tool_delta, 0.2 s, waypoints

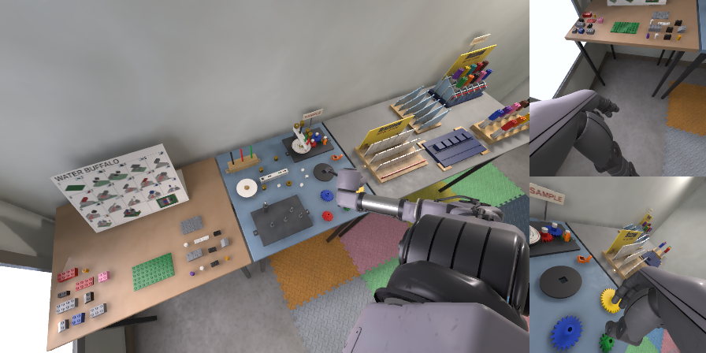R 351 834 439, 0 100 0, 74 0 67, 29, tips 15 25 124, 22 68 125, 5 69 125, -11 40 66, -27 38 59. L -108 804 -346, 54 84 3, 78 -49 -38, 96, tips 15 12 123, 26 -105 124, 5 -106 125, -16 -106 122, -40 -102 103. Base. Head -53 60. Camera 976, 0 87 50, 100 0 0

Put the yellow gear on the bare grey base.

R492537511500500519500t500501500i500500500m500499500r500500500l500500499 L500500500 B500500500
